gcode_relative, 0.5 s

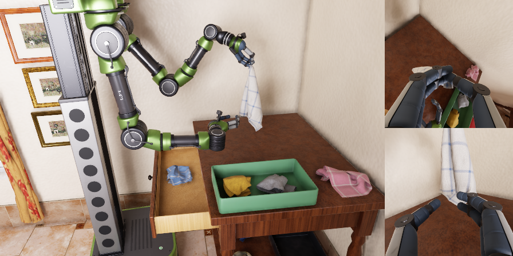R 577 -54 959, 76 65 1, 65 -76 0, 31, tips 0 -25 145, 12 23 146, -12 23 146. L 693 18 1204, 64 -6 -76, 37 -85 38, 0, tips 0 -1 139, 12 -1 142, -12 -8 145. Base. Camera 212 -1309 1542, 12 89 -43, 99 -16 -5

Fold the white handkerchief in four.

G4 P0
